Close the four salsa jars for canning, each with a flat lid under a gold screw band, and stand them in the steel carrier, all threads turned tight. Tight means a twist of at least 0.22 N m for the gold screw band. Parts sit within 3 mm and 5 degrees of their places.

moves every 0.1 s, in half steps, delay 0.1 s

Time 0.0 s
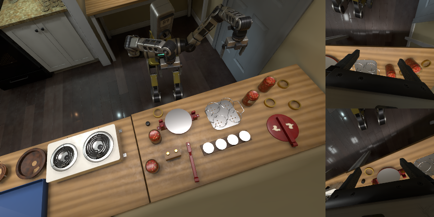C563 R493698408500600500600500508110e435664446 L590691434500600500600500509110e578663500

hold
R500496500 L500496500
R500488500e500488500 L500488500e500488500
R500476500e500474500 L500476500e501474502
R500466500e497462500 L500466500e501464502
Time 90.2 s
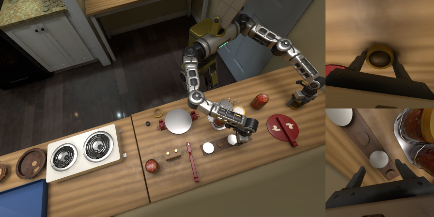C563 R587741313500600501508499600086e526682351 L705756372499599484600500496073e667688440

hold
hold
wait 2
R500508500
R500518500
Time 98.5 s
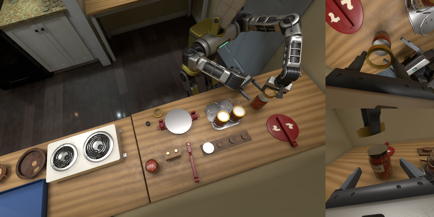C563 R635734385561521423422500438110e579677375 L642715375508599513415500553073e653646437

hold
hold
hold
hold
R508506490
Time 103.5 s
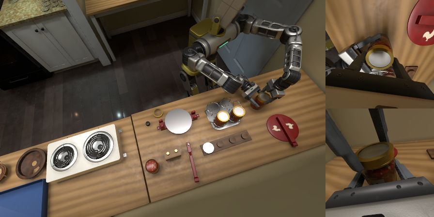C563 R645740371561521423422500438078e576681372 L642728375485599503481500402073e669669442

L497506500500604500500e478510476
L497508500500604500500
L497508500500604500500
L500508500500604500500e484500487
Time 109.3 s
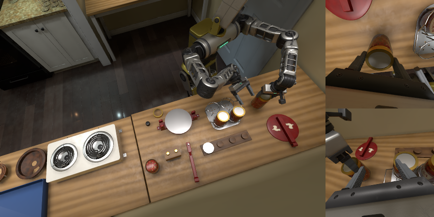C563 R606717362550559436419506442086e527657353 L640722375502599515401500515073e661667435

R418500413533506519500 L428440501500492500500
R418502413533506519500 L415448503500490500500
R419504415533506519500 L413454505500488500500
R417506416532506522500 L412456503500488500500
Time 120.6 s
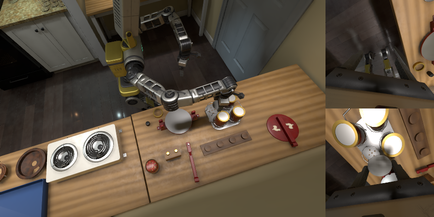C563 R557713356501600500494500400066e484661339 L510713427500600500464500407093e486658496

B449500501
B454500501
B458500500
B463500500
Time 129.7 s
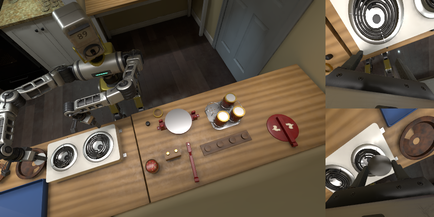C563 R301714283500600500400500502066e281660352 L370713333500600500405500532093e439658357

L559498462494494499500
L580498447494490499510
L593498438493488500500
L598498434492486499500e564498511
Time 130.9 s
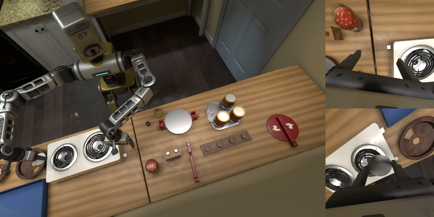C563 R301714283500600500400500502066e281660352 L427712295504598481400504500103e469660363

L598502431488484501500
L597504433491486501500
L591514439491486501500
L580524447491488501500
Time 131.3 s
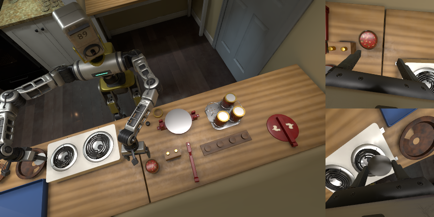C563 R301714283500600500400500502066e281660352 L452713278505596473401501486103e470666362

L548532467493494500500
L515532487496496501500e500514497
L499520496e501502502
hold
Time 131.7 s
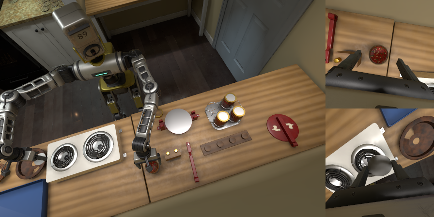C563 R301714283500600500400500502066e281660352 L461719273506595470402500481103e469669361

hold
hold
hold
L498512501
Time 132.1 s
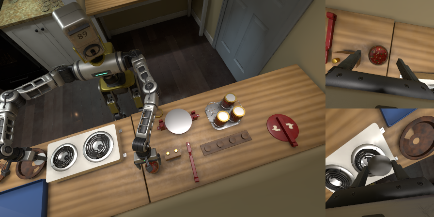C563 R301714283500600500400500502066e281660352 L461720273506595470402500481103e468669361

L497528500
L499548498
L500558500
L500546500
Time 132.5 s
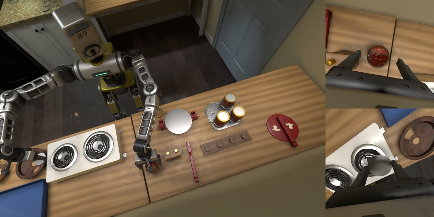C563 R301714283500600500400500502066e281660352 L460729272506595470402500481103e469674360

L500526500
L500510500
hold
hold
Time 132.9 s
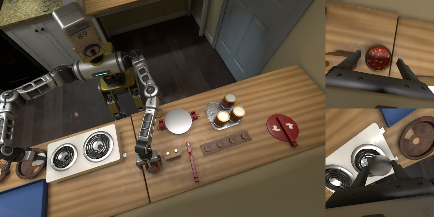C563 R301714283500600500400500502066e281660352 L460733272506595470402500481103e469676360

hold
L500500500
L500502500
L502516499
L502528499
L500530500
L500524500
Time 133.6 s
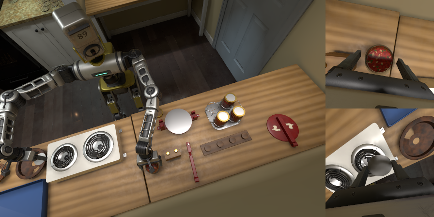C563 R301714283500600500400500502066e281660352 L461736272506595470402500481103e469677360

L500516500
hold
hold
L500498500500500500460
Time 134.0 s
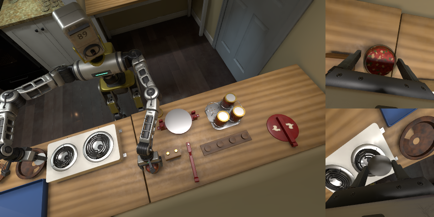C563 R301714283500600500400500502066e281660352 L461739272506595470402500481103e468679360

L500500500500500500460
L500500500500500500475
hold
hold
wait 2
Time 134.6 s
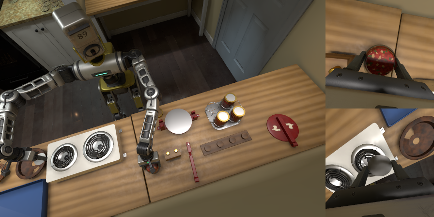C563 R301714283500600500400500502066e282660352 L461739272506595470402500481078e468679360

hold
L500490500
L498476501
L496450505
L494432516e525454514
L487436541e548450527
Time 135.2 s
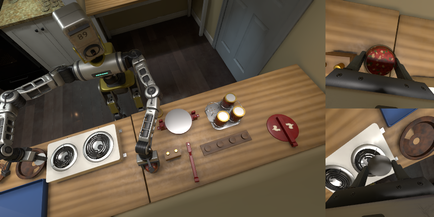C563 R301714283500600500400500502066e282661352 L460731274506595470402500481078e471674361

L475452566
L467472582
L464486591
L463492594
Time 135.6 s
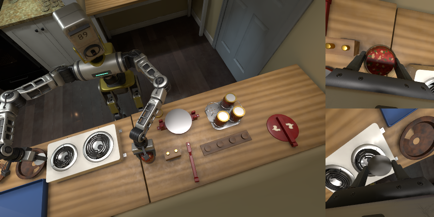C563 R301714283500600500400500502066e282661352 L454725288506595470402500481078e482668368

L462492592e542482539
L462494592e534482535
L462494592e526484531
L466498587e521488527
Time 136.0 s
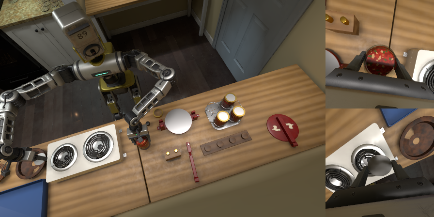C563 R301714283500600500400500502066e281660352 L445724312506595470402500481078e493664379

L469504578e516494520
L479528551e506508505
L491552518e502522496
L498550504e501526494
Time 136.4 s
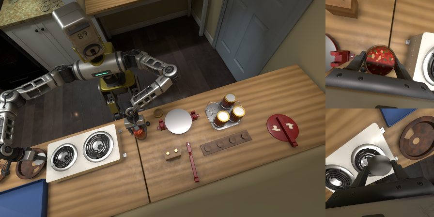C563 R301714283500600500400500502066e281660352 L441731323506595470402500481078e495666381

L500532500e499516496
L498518501e497510495
L498514501e498506497
L500512500e499502498
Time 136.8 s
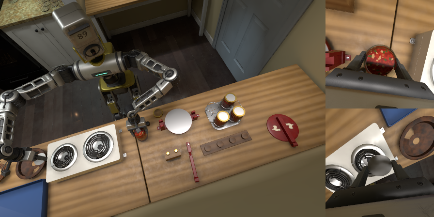C563 R301714283500600500400500502066e281660352 L440738323506595470402500481078e495669380

L500510500
hold
L498498501
hold
L500502500500500500525
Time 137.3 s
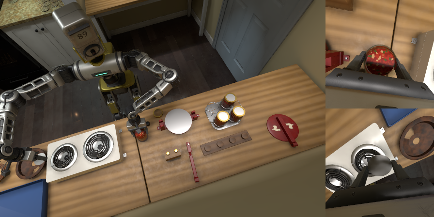C563 R301714283500600500400500502066e281660352 L441739323506595470402500481078e495669379

hold
hold
hold
hold
hold
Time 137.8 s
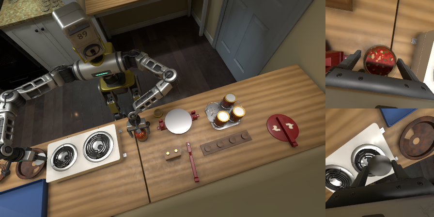C563 R301714283500600500400500502066e281660352 L441740323506595470402500481103e495669379

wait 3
L501500502
hold
hold
R513498505500498500500 L500486500
R532498512500496500500 L500466500
R560496519500494500500 L500438500500498500500
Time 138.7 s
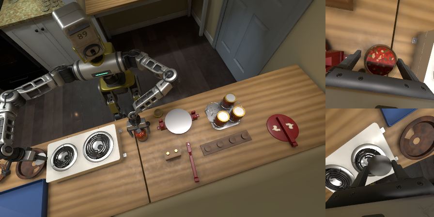C563 R303714284500600500400500501066e281660352 L441737323506595470402500481103e495668380

R584494527500490500500 L506420498500490503500
R601492532500486500500e516484491 L534422489501464512500
R607492535502484499500e524482486 L563436483504436519492
R610490536502484499500e531482481 L584456488504420524500
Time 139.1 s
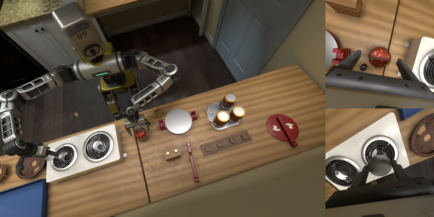C563 R322712290500600500400500492066e285657350 L446721321506596471408494462103e498662385

R610492536502482499500e537482479 L591474498504414524500
R610492536499480498500e543480477 L584486519504414524500
R610492536499480498500 L574492543503412522500
R608492537500480500500 L563496559505412521500e533506565
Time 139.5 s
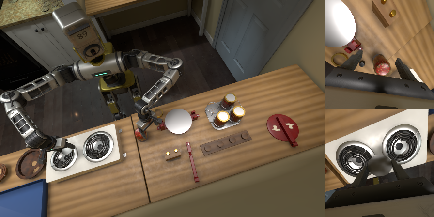C563 R347710298500600500403500478066e294653345 L464716324504597478453482414095e505664396

R608494537502480499500 L551500567507412520500e527506564
R609494534502480499500 L542504571507410517500e525510563
R609492534500478500500 L537508574508410514500
R610492536499478498500 L527518577508410514500
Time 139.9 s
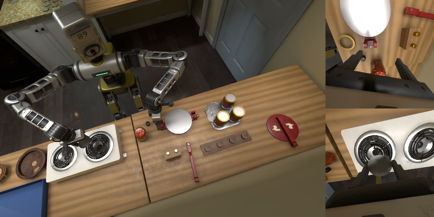C563 R371709306500600501407500463066e310650339 L475716339503599485521484404095e511666411

R607494535499480498500e583488486 L514528576506410513500
R607494535500480500500e589488492 L496540571508410511500
R609492534500480500500e594494495 L478552566510408510500
R609494534500480500500e595502500 L465562561508408509500
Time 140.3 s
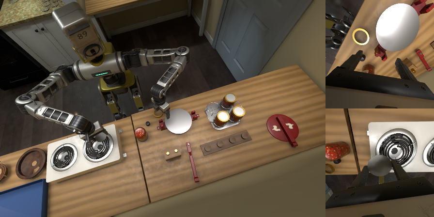C563 R395707314499600500415500448066e330648337 L477723355502600491579494440095e513671422

R607494535499482498500e598500507 L459568553507410507500
R608494537499484498500e600506514 L460574545508418504500
R609496534499484498500e603510521 L468576534508430504500
R602502531500486500500e601514530 L482560520504450502500
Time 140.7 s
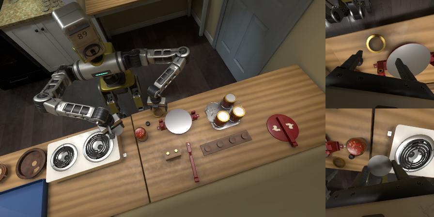C563 R420706322500600500422500437066e353650340 L468739366501600498600499500095e513675422

R591506529500488500500e589518533 L495540506503472500500
R560512519500492497500 L500518500501488502500
R527520508500496497500
R508514501499498498500 L499500498
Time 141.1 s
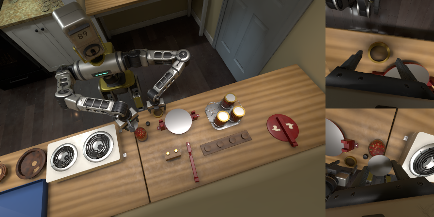C563 R436708327500600501428500431066e367654345 L467747368500600500598500519095e513676421

hold
hold
hold
hold
R502510496 L500508500
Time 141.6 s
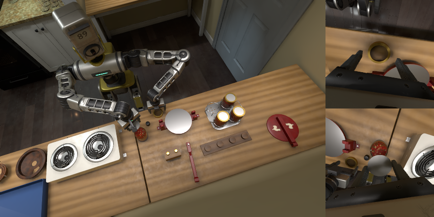C563 R437709328500600500428500431066e367654345 L467747368500600500598500519095e513676421

R507524493 L499520498
R514544485 L499534498
R517556479 L499542498
R513560484 L497534500
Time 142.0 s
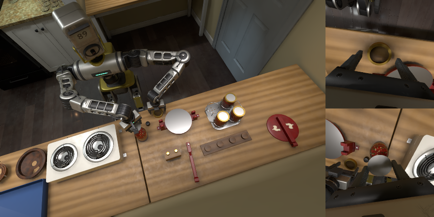C563 R439715326500600500428500431066e369658345 L467751367500600500598500519095e513677419

R505554494 L500520500
R502536499500500500500e503512500
R500518500
R500506500
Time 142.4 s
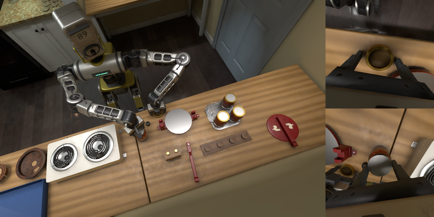C563 R440726324500600500428500431066e372664345 L467756367500600500598500519095e513678418

hold
hold
L500500500500500500466
hold
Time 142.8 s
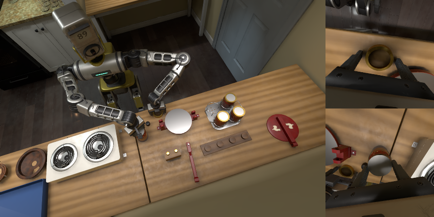C563 R440727324500600500428500431066e372664345 L467756367500600500598500519095e513678418

hold
hold
R500500500500500500521
hold
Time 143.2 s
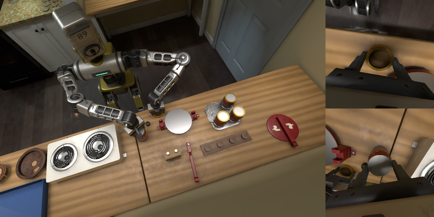C563 R440727324500600500428500431066e372664345 L467756367500600500598500519073e513678418

hold
hold
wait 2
Re500508497
Re497524492
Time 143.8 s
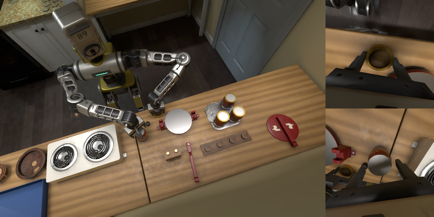C563 R440727324500600500428500431087e372665345 L467756367500600500598500519073e513678418

Re496532491
Re497534492
Re497532495
Re500530497
